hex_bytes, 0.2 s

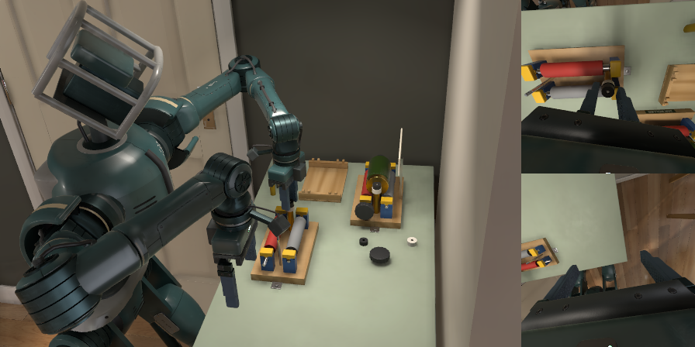R -96 687 762, 0 100 -1, -23 -1 -97, 110. L -4 845 1203, 0 100 0, 49 0 87, 31. Base. Camera 957, -5 53 85, 100 9 0

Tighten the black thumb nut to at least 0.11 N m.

8008008008008008000008008008008058062BBB74800800800
